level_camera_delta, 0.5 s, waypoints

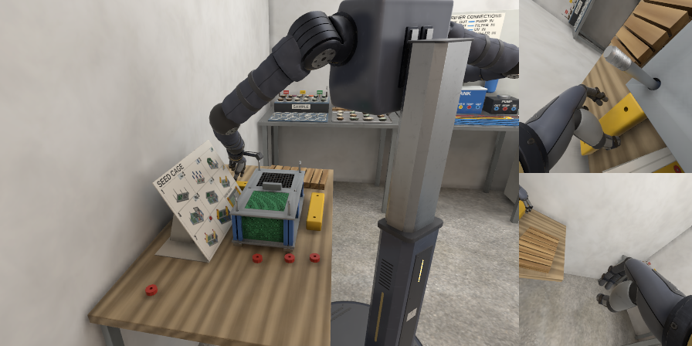R 561 337 1441, -22 95 20, -73 -30 62, 14, tips 15 32 125, 24 61 125, 6 61 125, -10 40 66, -22 39 60. L -120 582 1299, -25 97 6, -22 1 -98, 75, tips 15 -2 124, 24 -92 126, 6 -91 126, -10 -40 66, -21 -39 59. Base. Camera 647, -1 40 92, 100 3 0

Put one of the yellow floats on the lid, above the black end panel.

R500500500500500500499t500501500i500500500m500499500r500500500l500500500 L501530499500500500488t500493500i500504500m500507500r500500500l500500500 B500500500
